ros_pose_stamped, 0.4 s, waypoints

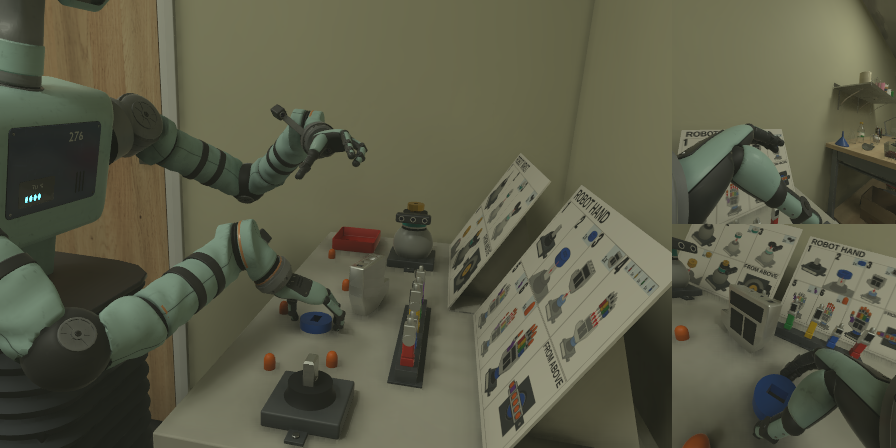R 501 131 17, 1 47 -89, 100 -1 1, 62, tips 13 2 105, 18 75 106, 4 78 105. L 515 118 287, 1 -88 -47, -91 19 -37, 81, tips 13 10 103, 18 -89 104, 3 -89 105. Base. Camera 707 -669 411, -21 94 -26, 97 22 4
right_pose: {position: {x: 0.5011, y: 0.1312, z: 0.0165}, orientation: {x: -0.688, y: -0.685, z: -0.172, w: 0.167}}
right_gripper: {position: 0.0620}
right_thumb: {thumb_x: 0.0127, thumb_y: 0.0023, thumb_z: 0.1046}
right_index: {index_x: 0.0176, index_y: 0.0754, index_z: 0.1055}
right_middle: {middle_x: 0.0036, middle_y: 0.0784, middle_z: 0.1054}
left_pose: {position: {x: 0.5149, y: 0.1180, z: 0.2875}, orientation: {x: 0.465, y: -0.722, z: 0.434, w: 0.274}}
left_gripper: {position: 0.0806}
left_thumb: {thumb_x: 0.0127, thumb_y: 0.0103, thumb_z: 0.1033}
left_index: {index_x: 0.0178, index_y: -0.0890, index_z: 0.1043}
left_middle: {middle_x: 0.0034, middle_y: -0.0895, middle_z: 0.1053}
base: {forward: 0.0000, left: 0.0000, turn_left: 0.000}

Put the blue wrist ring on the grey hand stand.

right_pose: {position: {x: 0.5014, y: 0.1312, z: 0.0164}, orientation: {x: -0.688, y: -0.685, z: -0.172, w: 0.167}}
right_gripper: {position: 0.0496}
right_thumb: {thumb_x: 0.0127, thumb_y: 0.0077, thumb_z: 0.1046}
right_index: {index_x: 0.0176, index_y: 0.0693, index_z: 0.1054}
right_middle: {middle_x: 0.0036, middle_y: 0.0707, middle_z: 0.1053}
left_pose: {position: {x: 0.5150, y: 0.1182, z: 0.2874}, orientation: {x: 0.465, y: -0.722, z: 0.434, w: 0.274}}
